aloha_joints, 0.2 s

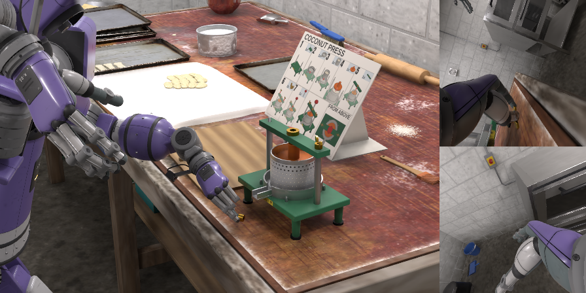R joints 90 131 -28 122 105 -76 114, 302 -458 1324, 72 32 -61, 12 -93 -34, 96, tips 15 -12 123, 21 106 124, 4 106 125, -13 107 122. L joints 14 44 -11 108 91 -40 -99, 444 184 838, 62 -19 -76, -8 95 -30, 1, tips 15 -36 124, 16 -58 126, 7 -45 63, -10 -43 56. Torso joints 461. Base. Camera 470 -1335 1678, -3 92 -40, 100 3 -3
[0.251, 0.761, -0.190, 1.880, 1.590, -0.694, -1.720, 0.01, 0.015, -0.036, 0.124, 0.016, -0.058, 0.126, 0.007, -0.045, 0.063, -0.010, -0.043, 0.056, 1.564, 2.281, -0.493, 2.134, 1.827, -1.335, 1.984, 1.00, 0.015, -0.012, 0.123, 0.021, 0.106, 0.124, 0.004, 0.106, 0.125, -0.013, 0.107, 0.122, 0.461, 0.000, 0.000, 0.000]

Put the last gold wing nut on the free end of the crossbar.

[0.240, 0.790, -0.146, 1.938, 1.608, -0.685, -1.551, 0.00, 0.017, -0.045, 0.120, 0.018, -0.047, 0.122, 0.007, -0.045, 0.063, -0.010, -0.042, 0.057, 1.565, 2.281, -0.493, 2.134, 1.827, -1.335, 1.984, 1.00, 0.015, -0.012, 0.123, 0.021, 0.106, 0.124, 0.004, 0.106, 0.125, -0.013, 0.107, 0.122, 0.461, 0.000, 0.000, 0.000]
